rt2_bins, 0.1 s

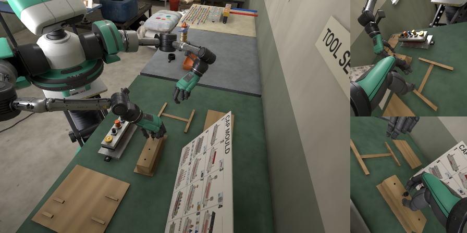R 515 153 91, 0 0 -100, 43 90 0, 27, tips 15 25 124, 23 68 126, 6 68 126, -10 41 66, -21 39 59. L 435 367 134, -1 -1 -100, 0 100 -1, 31, tips 15 -24 125, 24 -70 126, 7 -70 126, -10 -40 66, -21 -39 60. Base. Camera 968 -104 702, -56 46 -70, 60 80 4

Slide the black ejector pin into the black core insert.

0 128 128 128 128 128 128 200 128 130 128 128 126 128 128 126 128 128 128 128 128 128 128 128 128 128 128 128 128 172 128 128 128 128 128 128 128 128 128 128 128 128 128 128 128 128 128 128
